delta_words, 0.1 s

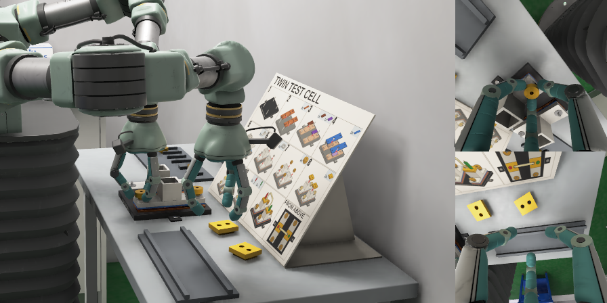R 5 435 1225, 0 100 1, -32 1 -95, 55, tips 0 -35 146, 31 17 147, -31 18 147. L -153 487 1438, -1 100 0, -99 0 -12, 26, tips 0 21 146, 16 -9 146, -20 -10 147. Base. Camera 535, 1 27 96, 100 -4 0

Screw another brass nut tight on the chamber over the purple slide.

R right 0 open 1t500500500i500500500m500500500 L up 4 cw 1 open 3t500501501i503498500m500500500 B500500500
